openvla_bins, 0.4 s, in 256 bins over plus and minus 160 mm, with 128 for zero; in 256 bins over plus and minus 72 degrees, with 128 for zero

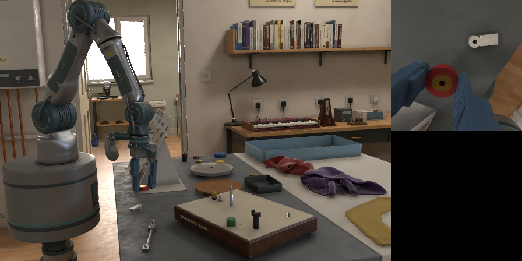R -194 189 1360, -4 99 13, -91 2 -42, 37. Base. Camera 460, -3 -99 -16

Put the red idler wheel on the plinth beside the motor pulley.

127 128 127 128 128 128 94 128 128 128
